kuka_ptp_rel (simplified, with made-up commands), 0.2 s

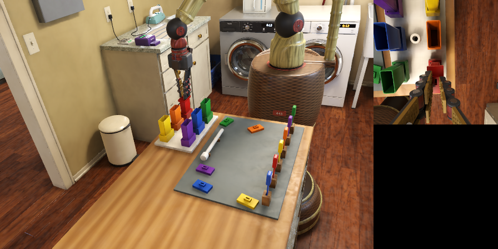R joints 46 13 29 95 0 42 -40, 409 -389 134, 0 -1 -100, -9 -100 1, 12. Torso joints 261. Base. Camera 1490 108 708, -77 -36 -53, -36 93 -10

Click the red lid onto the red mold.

PTP_REL {A1 -0.02, A2 0.25, A3 0.02, A4 -0.18, A5 -0.02, A6 -0.04, A7 0.04}
GRIP(0.0)
